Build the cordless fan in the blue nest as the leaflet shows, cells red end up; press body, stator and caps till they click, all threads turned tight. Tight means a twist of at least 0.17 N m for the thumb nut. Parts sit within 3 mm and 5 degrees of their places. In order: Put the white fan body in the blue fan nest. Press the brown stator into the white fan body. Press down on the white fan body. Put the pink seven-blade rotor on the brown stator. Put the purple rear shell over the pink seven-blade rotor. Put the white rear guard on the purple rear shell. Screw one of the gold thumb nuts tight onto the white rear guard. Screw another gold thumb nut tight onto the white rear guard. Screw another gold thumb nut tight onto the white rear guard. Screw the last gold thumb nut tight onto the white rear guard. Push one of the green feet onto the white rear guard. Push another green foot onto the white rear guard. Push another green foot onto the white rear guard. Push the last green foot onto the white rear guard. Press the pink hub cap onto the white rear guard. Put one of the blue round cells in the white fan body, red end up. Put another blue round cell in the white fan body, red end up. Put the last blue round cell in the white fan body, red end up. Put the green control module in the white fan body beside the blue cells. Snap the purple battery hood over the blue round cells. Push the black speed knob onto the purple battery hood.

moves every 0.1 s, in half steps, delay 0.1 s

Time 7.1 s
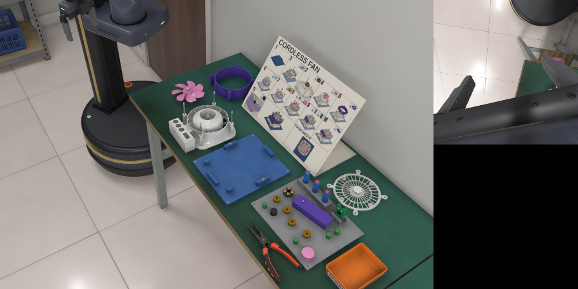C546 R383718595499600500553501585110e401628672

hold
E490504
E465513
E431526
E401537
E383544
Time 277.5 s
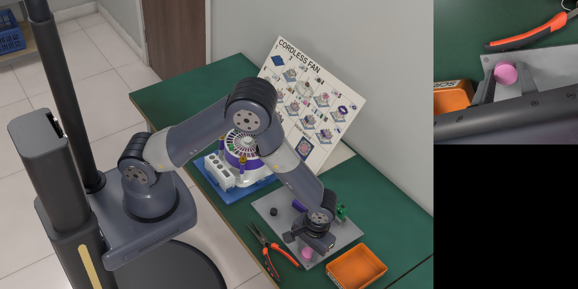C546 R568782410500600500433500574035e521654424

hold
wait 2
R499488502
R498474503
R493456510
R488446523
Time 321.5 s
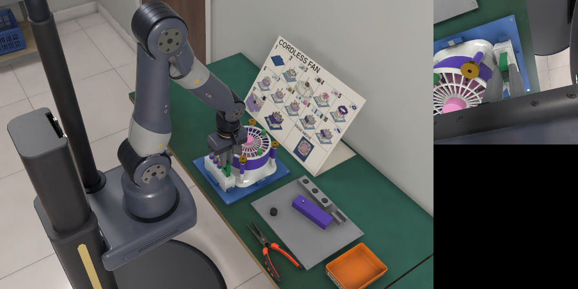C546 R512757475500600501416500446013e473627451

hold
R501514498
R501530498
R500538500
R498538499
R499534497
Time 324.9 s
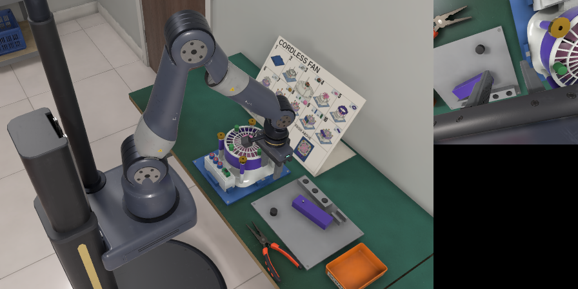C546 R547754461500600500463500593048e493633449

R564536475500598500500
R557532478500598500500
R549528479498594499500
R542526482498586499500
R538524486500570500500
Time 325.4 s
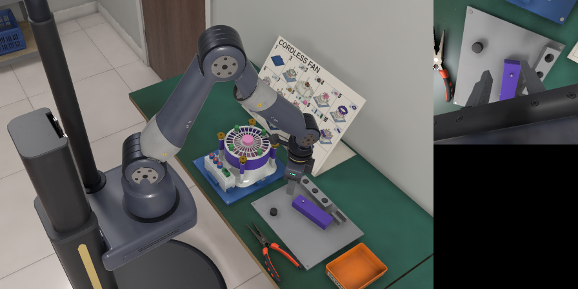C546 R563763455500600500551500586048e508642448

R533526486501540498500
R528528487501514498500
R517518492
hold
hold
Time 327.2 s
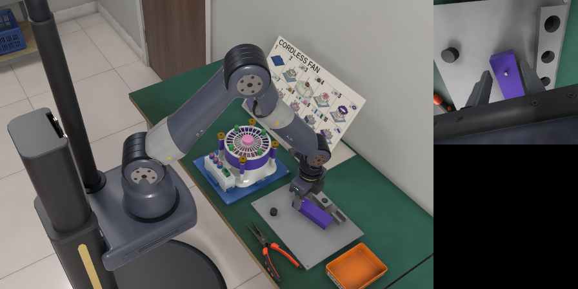C546 R570778452500600501571499570048e520651448

R498516499
hold
hold
R497498501500500500460
R497498501500500500460
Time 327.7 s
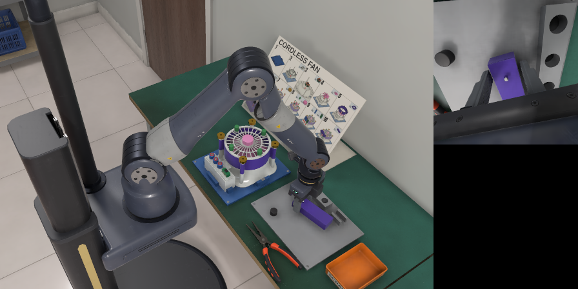C546 R570780452501600500571500570042e521653448

R498498499500500500460
R500498500500500500490
R500498500500500500490
R498498499500500500490
hold
hold
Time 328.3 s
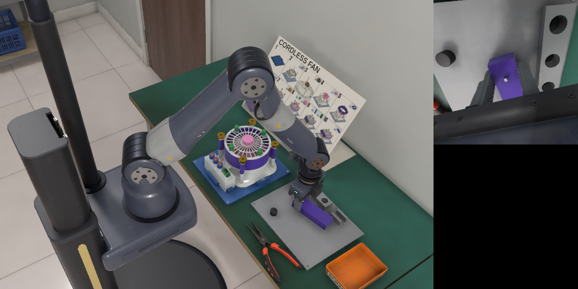C546 R570780452500600500571500570037e521653448

R500500500
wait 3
R498486499
R497472501
R492454502
R485442505500496500500
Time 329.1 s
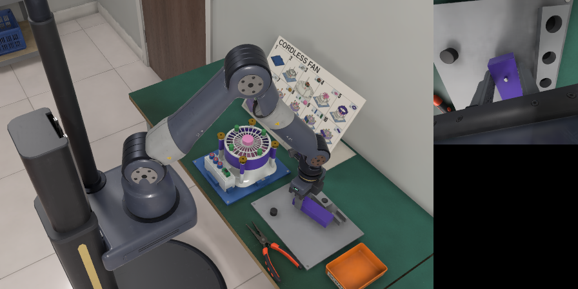C546 R569775452501600500571500570037e517649448

R475440510500474500500
R462448514500450500500
R457454515500426500500
R454456516502410501500
R448454518502404501500
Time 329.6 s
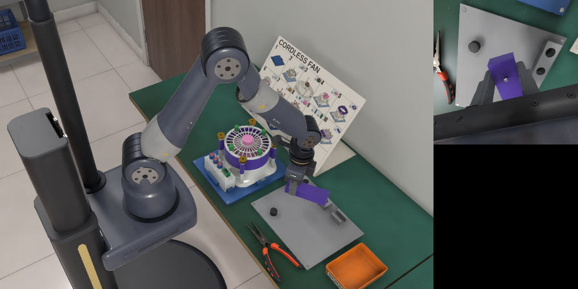C546 R560761456501600500525499597037e504639448

R441450521500404500500
R442450520498404499500
R446454520500402500500
R448458518500408500500
R446460520500414500500
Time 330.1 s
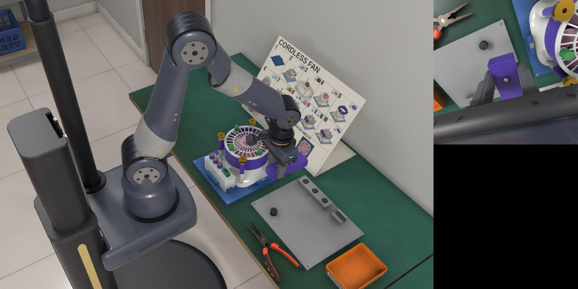C546 R545748462501600500440501580037e485630448

R437468524500416500500
R429478525499416502500
R432488525499410502500
R440496523502406501500
R441500521502404501500
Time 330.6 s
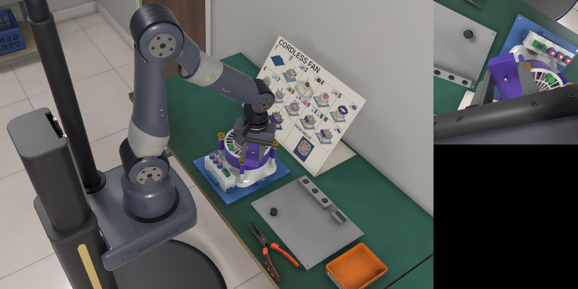C546 R527743469501600500400501508037e469626447

R441502521500406500500
R438506522500420500500
R442516520502440501500
R461540513502466501500
R482560505
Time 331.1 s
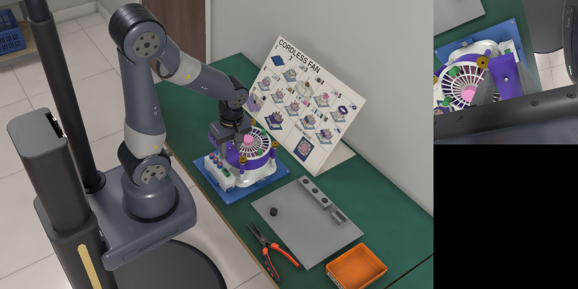C546 R512748474501600500415501447037e464626446

R494560501
R498548499
R501526498
hold
hold
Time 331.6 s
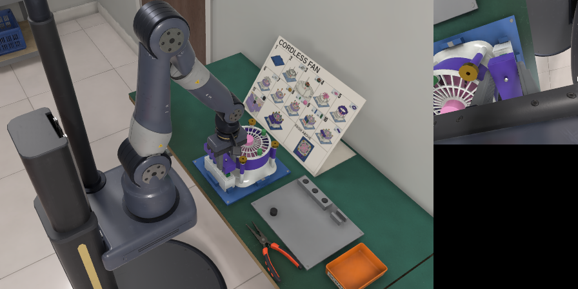C546 R512758474500600500416501446037e474627452

hold
R500512500
R500526500
R500528500
R498522499
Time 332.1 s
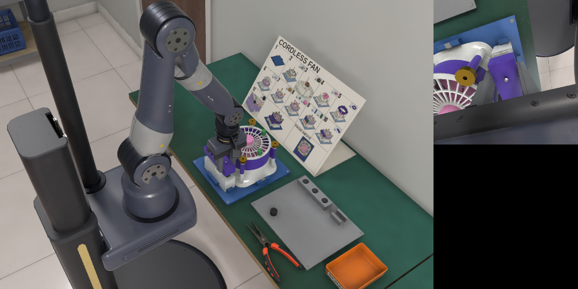C546 R512763474500600500416501446037e478629455

R498520499
R501522498
R501522498
R500520500
R498512499
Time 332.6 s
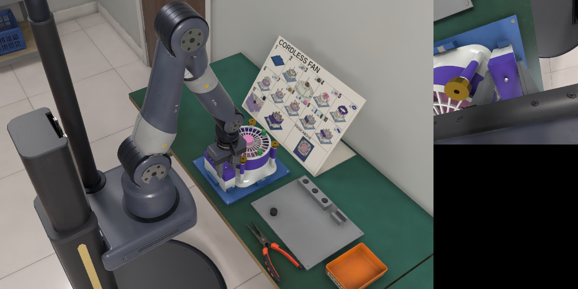C546 R512768475501600500415501447037e484631458

hold
hold
R499502497
R499496497
R499494497
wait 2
R498496499500500500510
R498498499500500500503
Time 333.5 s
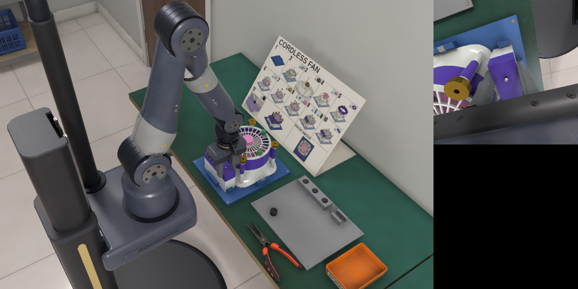C546 R512768475501600500415501447037e483631458

hold
R500500500
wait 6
R501500498
hold
hold
hold
R500482500
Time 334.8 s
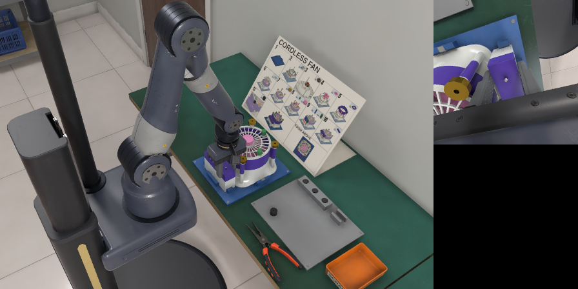C546 R512768475501600500415501447040e484631458

R500462500
R498444499
R502432497500500500492
R519426486500502500500
R537432472502504501500
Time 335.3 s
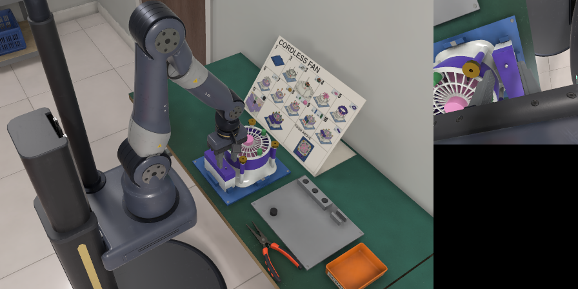C546 R513752473501600500415501447032e468626448

R557468456502508501500
R572504444499510502500
R574532441497510501500
R573546443498510499500
R568556446498510499500
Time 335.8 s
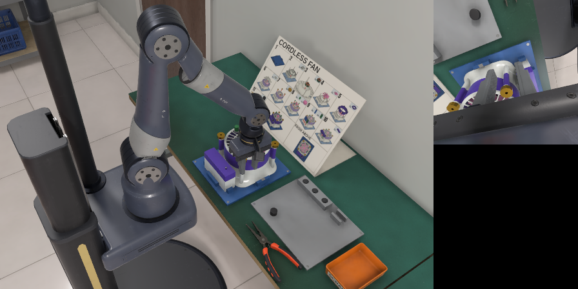C546 R531753459500600501411500454032e480628447

R564560449498510499500
R560560451498510499500
R555558455501510498500
R542550465
R524536478498502499500
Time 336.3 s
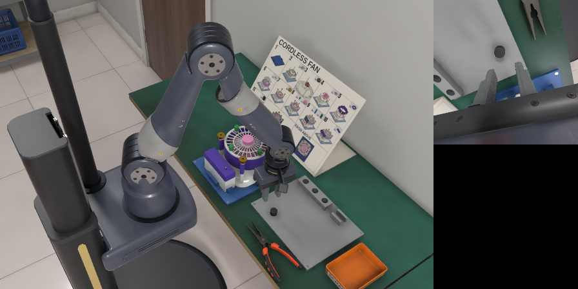C546 R546768447500600501408500462032e502637444

R511520490
hold
hold
hold
hold
R500516500
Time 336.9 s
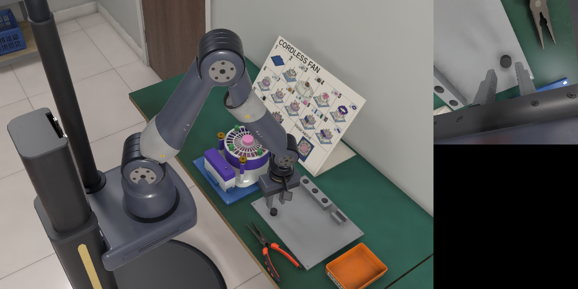C546 R548771446500600500407500462032e505639444

R500532500
R501538498
R498536499
R498532499
R498526499
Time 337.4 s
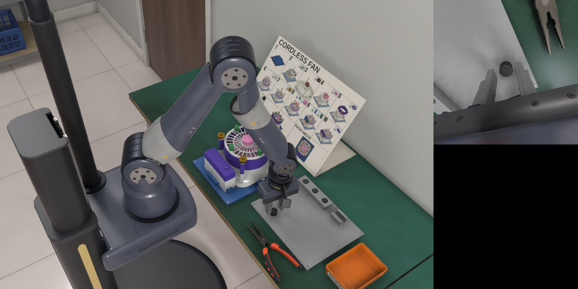C546 R548780446500600500408500462032e512645444

R498514499
hold
hold
R500500500500500500468
hold
hold
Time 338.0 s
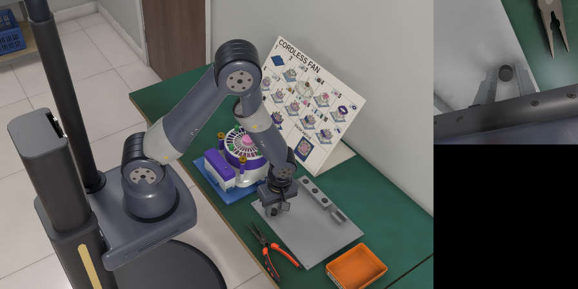C546 R548782446500600500408500462023e514646445

hold
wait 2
R500488500
R497474501
R493456503
R487442508
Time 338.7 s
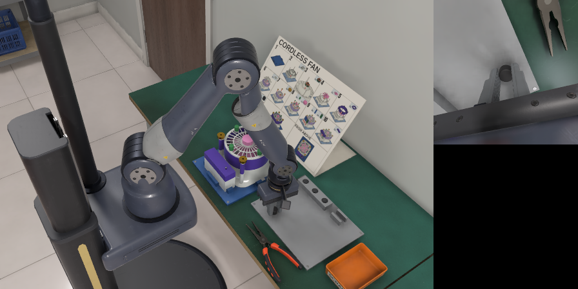C546 R548778446501600500407501462020e509642445

R469434523
R453430536
R443428544
R439432546
R438434548
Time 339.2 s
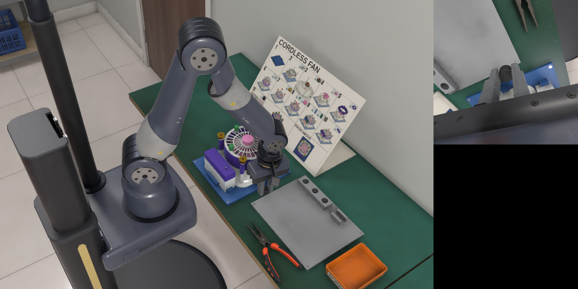C546 R537760455501600500408501462020e486630447

R435436549
R433452552
R429470554
R429494554
R436516547
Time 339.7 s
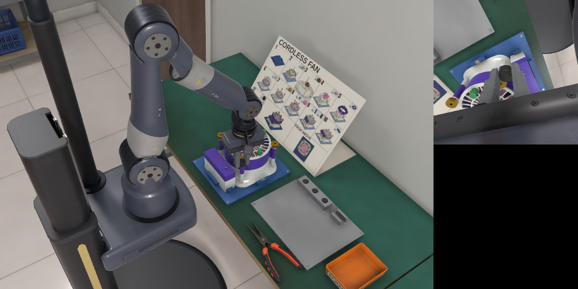C546 R519747469501600500407501462020e465626446

R462534530
R485538512
R498526503
R500508500
hold
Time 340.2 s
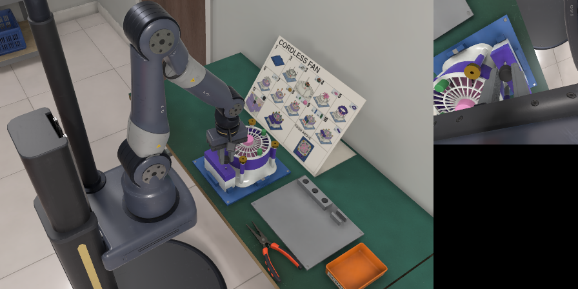C546 R512754474500600500407500462020e469626450

hold
R501518498
R503536499
R503536499
R500528500
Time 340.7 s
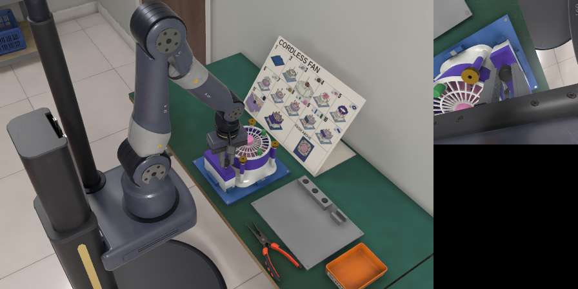C546 R512759474500600500407500462020e475628453

R498524499
R499522497
hold
R498514499
hold
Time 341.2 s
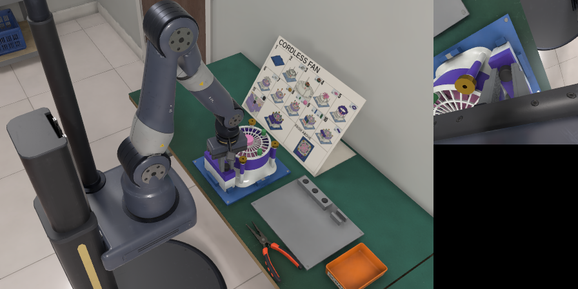C546 R512762474501600501407501462020e478629455

hold
R498504499
R500496500
R499494497
hold
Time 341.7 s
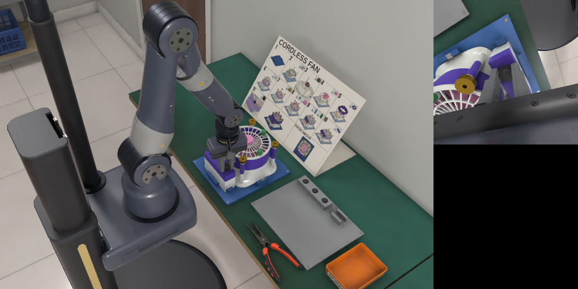C546 R512762474501600501407501462020e478629455

hold
R500496500500500500510
R500500500500500500507
hold
hold
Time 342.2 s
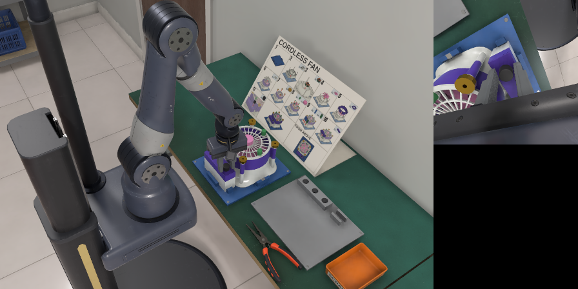C546 R512763475501600501407501462027e478629455

hold
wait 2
R501476498
R502448497500500500523
R508426484
R516420468
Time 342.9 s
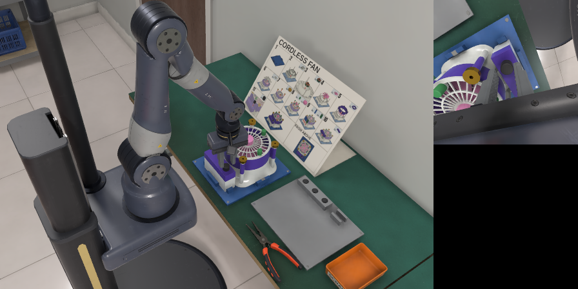C546 R513753473501600500407501462036e468626448

R531426449
R540440431
R545452424
R544456428
R535466442
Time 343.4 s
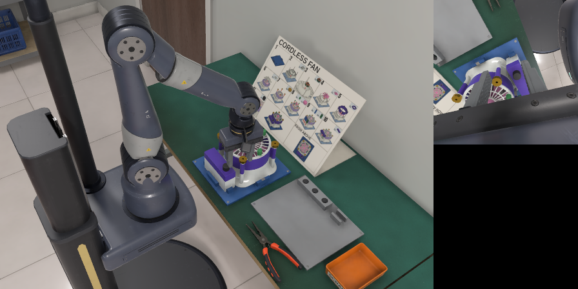C546 R523736456501600501407501462050e457625442

R524478459
R512490477
hold
R501500498
hold
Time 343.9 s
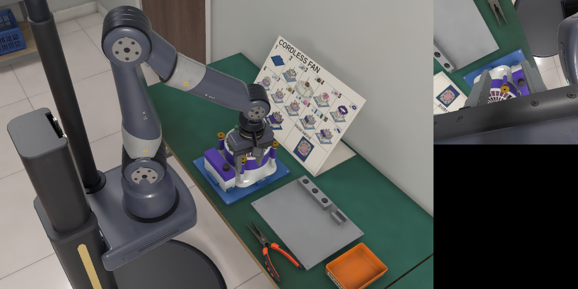C546 R526733450501600500407501462050e458625442

hold
hold
hold
hold
hold
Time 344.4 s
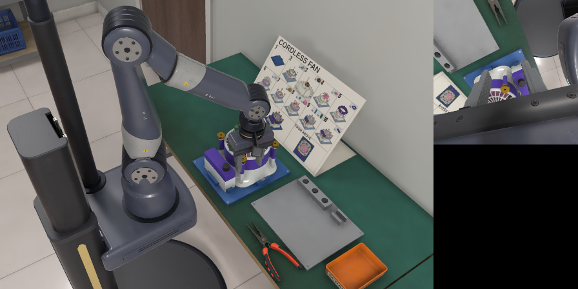C546 R526733450501600500407501462050e458625442

hold
hold
hold
hold
hold
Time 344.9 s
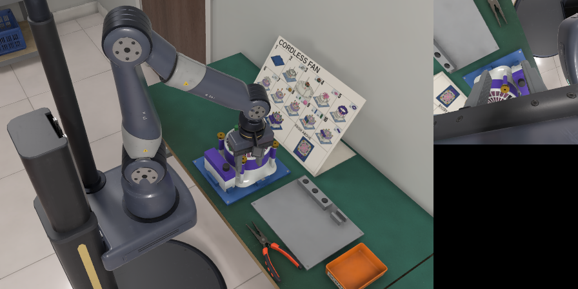C546 R526733450501600500407501462050e458625442

done
